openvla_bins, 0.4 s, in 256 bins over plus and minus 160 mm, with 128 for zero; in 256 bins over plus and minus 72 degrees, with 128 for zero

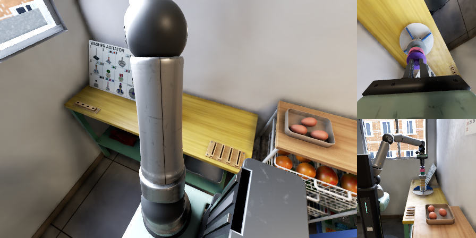R -106 -233 693, 0 63 78, -81 46 -37, 14. Camera 711, 0 -63 -77

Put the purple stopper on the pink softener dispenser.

128 132 132 128 128 128 17
